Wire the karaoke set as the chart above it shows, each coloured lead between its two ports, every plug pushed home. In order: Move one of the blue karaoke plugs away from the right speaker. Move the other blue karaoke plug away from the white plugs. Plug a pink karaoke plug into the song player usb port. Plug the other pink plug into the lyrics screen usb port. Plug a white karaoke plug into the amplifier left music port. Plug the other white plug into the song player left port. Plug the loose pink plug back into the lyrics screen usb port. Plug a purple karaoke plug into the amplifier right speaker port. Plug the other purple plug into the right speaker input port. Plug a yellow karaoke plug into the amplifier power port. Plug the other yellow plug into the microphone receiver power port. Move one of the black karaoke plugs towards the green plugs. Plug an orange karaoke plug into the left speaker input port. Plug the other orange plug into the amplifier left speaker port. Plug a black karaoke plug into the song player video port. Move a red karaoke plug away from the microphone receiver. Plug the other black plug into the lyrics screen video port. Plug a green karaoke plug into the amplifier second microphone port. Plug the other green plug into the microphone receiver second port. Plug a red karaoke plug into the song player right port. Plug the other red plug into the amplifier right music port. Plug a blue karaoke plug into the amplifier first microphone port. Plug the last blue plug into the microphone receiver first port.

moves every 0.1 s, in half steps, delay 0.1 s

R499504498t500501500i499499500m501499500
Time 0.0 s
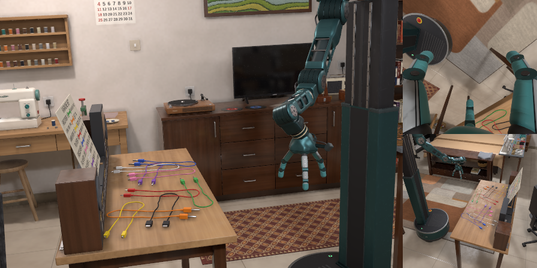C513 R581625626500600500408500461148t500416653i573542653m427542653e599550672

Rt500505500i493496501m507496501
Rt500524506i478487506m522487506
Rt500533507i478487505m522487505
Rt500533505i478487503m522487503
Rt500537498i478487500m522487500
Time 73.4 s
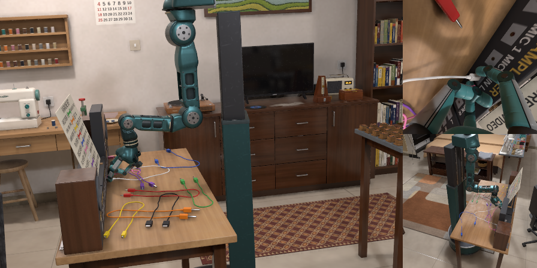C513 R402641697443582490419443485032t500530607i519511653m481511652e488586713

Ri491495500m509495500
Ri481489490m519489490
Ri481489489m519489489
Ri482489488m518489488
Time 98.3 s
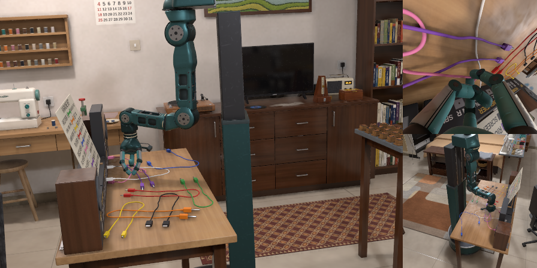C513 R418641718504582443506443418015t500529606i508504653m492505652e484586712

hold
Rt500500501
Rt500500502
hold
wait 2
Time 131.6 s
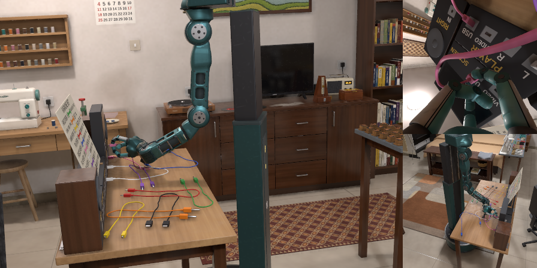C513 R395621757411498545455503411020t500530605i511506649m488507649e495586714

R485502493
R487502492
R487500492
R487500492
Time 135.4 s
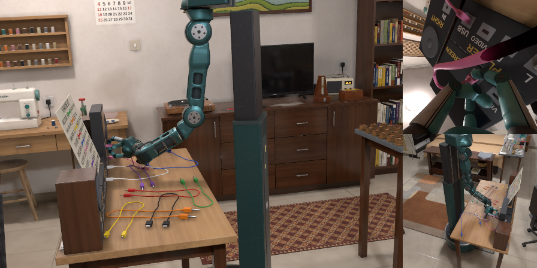C513 R390621756411498545454503411020t500530605i511506648m488507649e490585713

Rt500500501i509505498m491505498
hold
R497500492i509505498m491505498
Ri511506500m489507500
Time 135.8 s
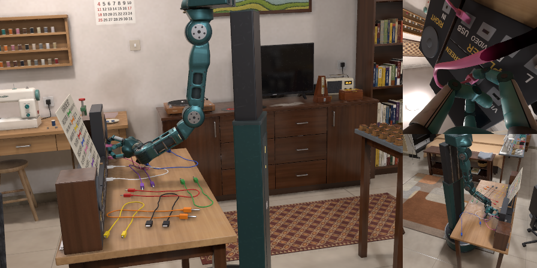C513 R390621756411498545455503411026t500530606i515509646m484509647e489585713

Rt500500499i507504504m494503504
Rt500500498i502501504m498501504
Ri498499504m502499504
Ri498499503
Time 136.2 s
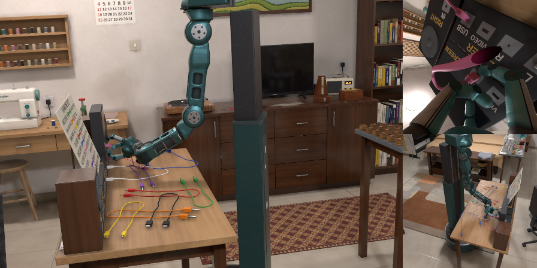C513 R390621756411498545455503411041t500530605i525514649m475514650e489585713

Rt500500501i499499502m502499502
hold
Rt500500502
hold
R502500493
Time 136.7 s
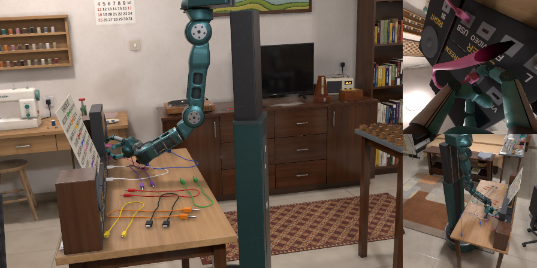C513 R390621756411498545455503411037t500530606i522513652m478513653e489585713

R515500487
R530500480
R537500476
R538498474
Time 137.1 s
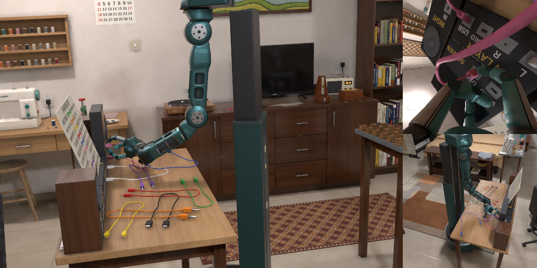C513 R394620754411498545455503411037t500530607i522513652m478513653e493586713

R542492469
R543486464500500500500
R542482456493500498500
R540482453483502497500
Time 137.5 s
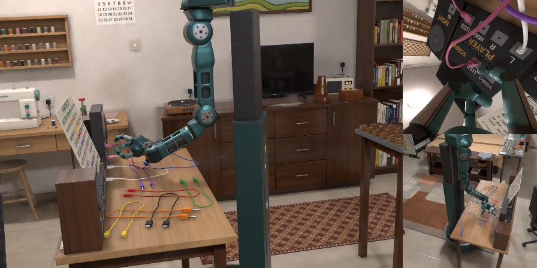C513 R403618749411499546454502411037t500530607i522513652m478513653e502586715

R531490458473506497500
R520500463466506495500
R512504466464506494500
R511506467462506493500
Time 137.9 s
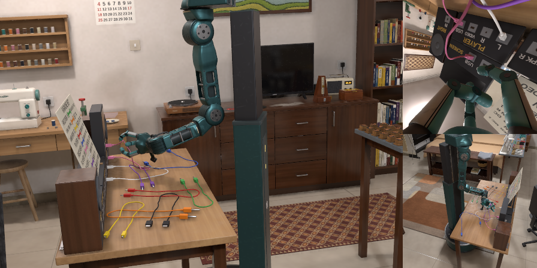C513 R409616742413512548451486414037t500530607i522513652m478513653e508585718

R514508468460506492500
R514508468460508492500
R514508468461508494500
R514508468462506493500
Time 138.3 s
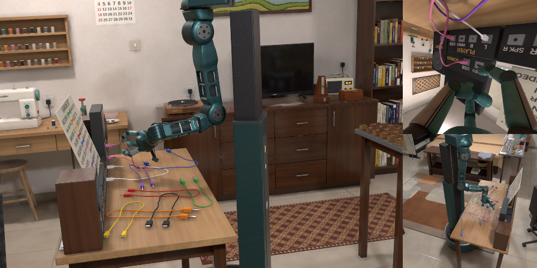C513 R412618736416529546446465424037t500530607i522513652m478513653e510585720

R514508468461504491500
R514508468460504492500
R512510466461500491500
R513514463463496490500
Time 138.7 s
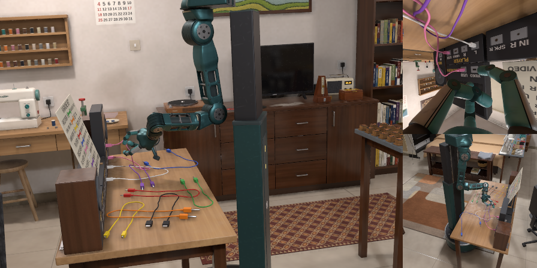C513 R414619732419543540442450436037t500530607i522513652m478513653e512585720

R511516465465490489500
R510516463466486488500
R510516463469482485500
R507516462472480486500
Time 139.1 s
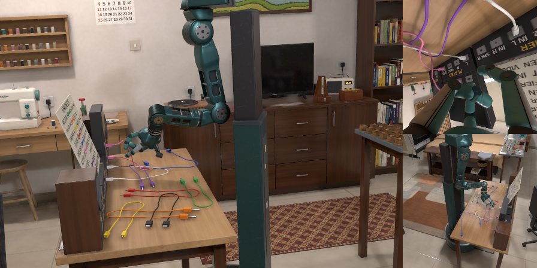C513 R416622725421557522441439447037t500530607i522513652m478513653e515584720

R508518464471480484500
R508518464473480483500
R506516464473480483500
R506516464473480480500
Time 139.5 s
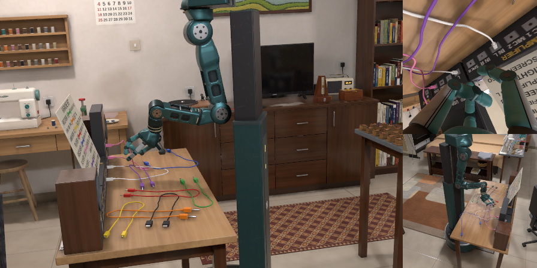C513 R418625719426568498441435452037t500530607i522513652m478513653e517584718

R505516466475480479500
R505516466476478478500
R505516466479480478500
R504516472483484483500
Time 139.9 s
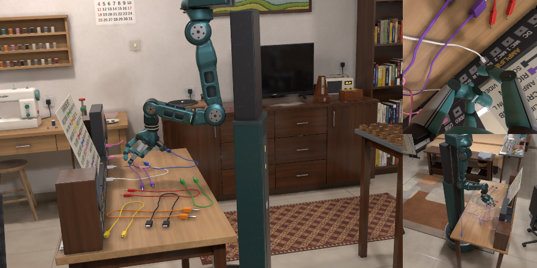C513 R420628711441575471439435456037t500530607i522513652m478513653e512585715

R501510482490490490500
R502506489
hold
hold
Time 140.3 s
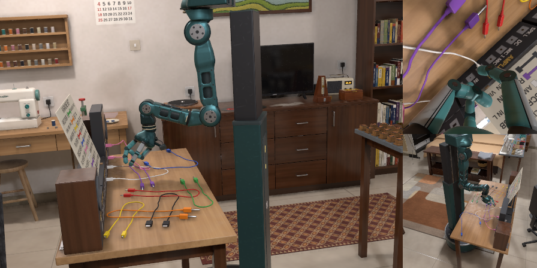C513 R420629709447576463438435456037t500530607i522513652m478513653e507585714

hold
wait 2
R500504493
hold
hold
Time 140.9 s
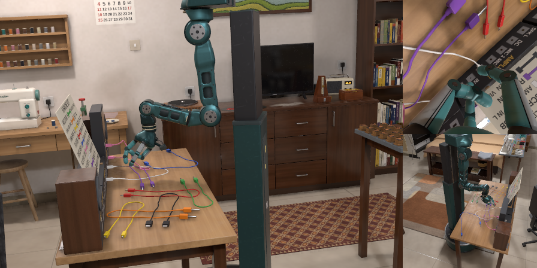C513 R420629709447576463437436456037t500530607i522513652m478513653e507585714

hold
R507510482500484497500
R513518473502466496500
R515518469505454496500
R514514472505450496500
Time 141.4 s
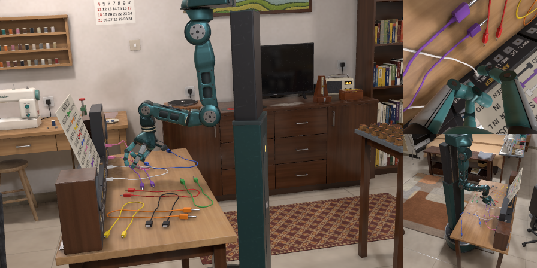C513 R422631707453577457442437449037t500530607i522513652m478513653e507586714

R511512475503448498500
R509508478502446499500
R507508480503446498500
R506506481504446499500
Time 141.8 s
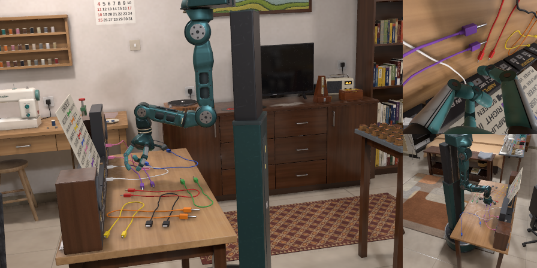C513 R425633702475579444468439428037t500530607i522513652m478513653e503586714

R507508480504446499500
R509510478503448500500
R511518475503448500500
R513524471504448499500
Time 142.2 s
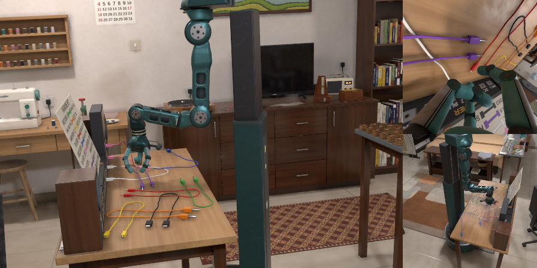C513 R428635699498580440498440420037t500530607i522513652m478513653e497586714

R515528469504456499500
R511530472504466499500
R509522481503482500500
hold
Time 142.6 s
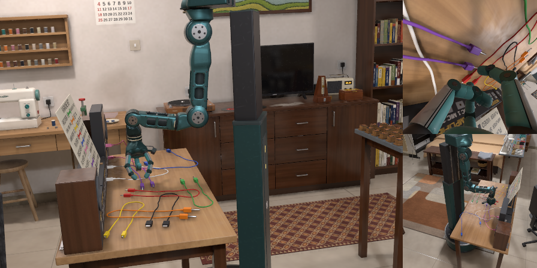C513 R431640694516582445522443421037t500530607i522513652m478513653e493586713

hold
hold
R504518495500510500500
R505536494500518500500
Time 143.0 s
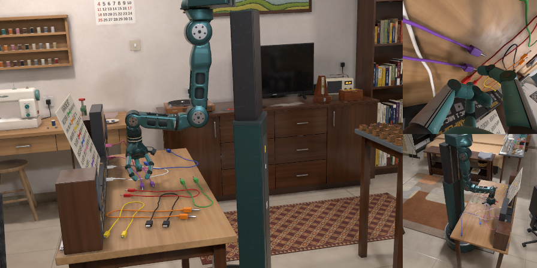C513 R431641694516582445522443421037t500530607i522513652m478513653e493586713

R505540494500516500500
R504532495
hold
R501508494
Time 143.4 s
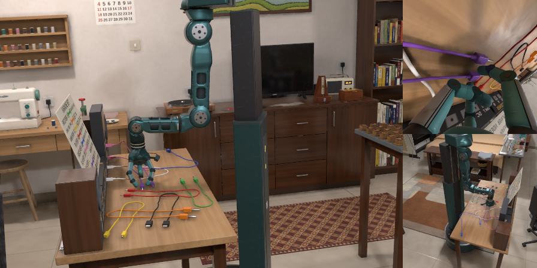C513 R432648694511582443515442420037t500530607i522513652m478513653e496586714

hold
hold
Ri491495500m508495500
Ri484491494m517490493
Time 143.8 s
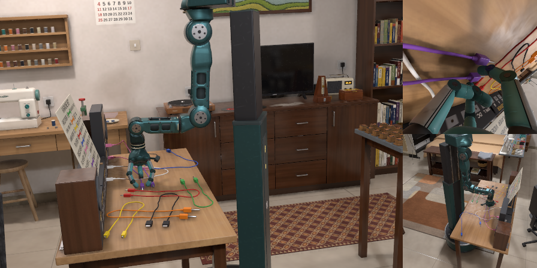C513 R432648694511582443515442420037t500530607i522513652m478513653e496586714

Ri481489490m519489490
Ri482489489m518489489
Ri482490488m518490488
Ri482490488
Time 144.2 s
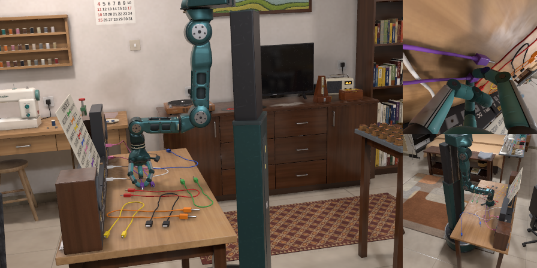C513 R432648694511582443515442420023t500530607i513508650m487507650e496586714

Rm518490488
hold
Rt500500499
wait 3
R501480494
